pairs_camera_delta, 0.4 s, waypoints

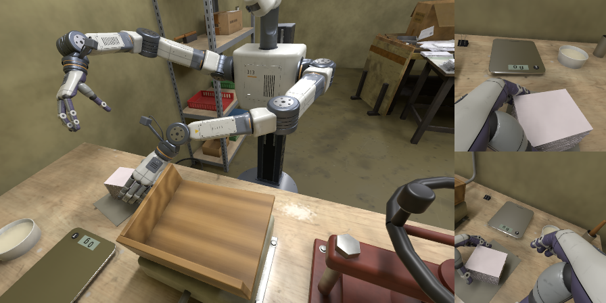R -419 -107 640, 39 80 46, -38 59 -71, 96, tips 15 -12 123, 21 106 124, 4 106 125, -13 107 122, -28 104 102. L -300 99 666, -61 49 62, 26 -61 75, 96, tips 15 13 123, 21 -106 124, 3 -107 125, -13 -107 122, -28 -104 102. Base. Camera 519, -8 -79 -61

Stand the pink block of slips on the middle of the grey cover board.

R: position x=+0 y=+0 z=+0 rotation rx=+0.1 ry=-0.1 rz=+0.1 thumb thumb_x=+0 thumb_y=+0 thumb_z=+0 index index_x=+0 index_y=+0 index_z=+0 middle middle_x=+0 middle_y=+0 middle_z=+0 ring ring_x=+0 ring_y=+0 ring_z=+0 little little_x=+0 little_y=+1 little_z=+0 | L: position x=+13 y=-24 z=-25 thumb thumb_x=+0 thumb_y=+0 thumb_z=+0 index index_x=+0 index_y=+0 index_z=+0 middle middle_x=+0 middle_y=-1 middle_z=+0 ring ring_x=+0 ring_y=+0 ring_z=+0 little little_x=+0 little_y=+0 little_z=+0
